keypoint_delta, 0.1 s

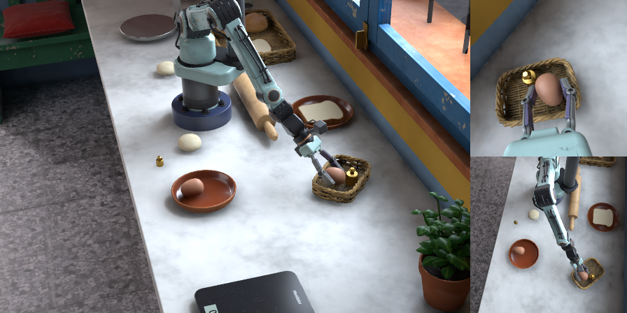R 194 1093 1560, 61 71 -36, -51 0 -86, 42. Camera 1137, -2 55 83, 100 4 0

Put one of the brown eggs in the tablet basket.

R500512501497500496501500503
